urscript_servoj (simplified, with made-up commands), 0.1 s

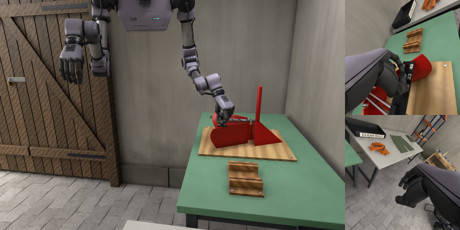R joints 8 5 124 5 -94 3, 474 -290 395, 0 0 -100, 100 0 0, 27, tips 15 26 125, 22 68 126, 5 68 125, -13 68 121, -33 69 109. L joints -19 8 95 -10 -43 28, 356 349 130, -1 1 -100, -95 -31 1, 5, tips 16 -32 108, 22 -58 109, 5 -45 63, -12 -43 55, -28 -40 50. Torso joints 732. Base. Camera 1425 -64 516, -95 14 -29, 15 99 -3
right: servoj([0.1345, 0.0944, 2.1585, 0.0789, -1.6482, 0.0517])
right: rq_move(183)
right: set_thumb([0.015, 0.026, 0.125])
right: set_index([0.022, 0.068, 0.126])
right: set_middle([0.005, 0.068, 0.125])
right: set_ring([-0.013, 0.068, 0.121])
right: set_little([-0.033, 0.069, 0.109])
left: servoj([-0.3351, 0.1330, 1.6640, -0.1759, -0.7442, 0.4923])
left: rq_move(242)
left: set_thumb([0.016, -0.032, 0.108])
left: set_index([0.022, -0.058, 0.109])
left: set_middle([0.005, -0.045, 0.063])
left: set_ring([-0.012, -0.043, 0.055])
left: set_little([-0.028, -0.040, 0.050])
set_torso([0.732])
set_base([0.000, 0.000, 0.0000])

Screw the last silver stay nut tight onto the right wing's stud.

right: servoj([0.1338, 0.0931, 2.1588, 0.0770, -1.6474, 0.0507])
right: rq_move(182)
right: set_index([0.023, 0.068, 0.126])
right: set_ring([-0.013, 0.069, 0.122])
right: set_little([-0.033, 0.068, 0.109])
left: servoj([-0.3398, 0.2754, 1.7160, 0.3356, -0.7340, -0.1216])
left: rq_move(255)
left: set_thumb([0.017, -0.039, 0.105])
left: set_index([0.021, -0.051, 0.105])
set_base([0.000, 0.000, 0.0001])
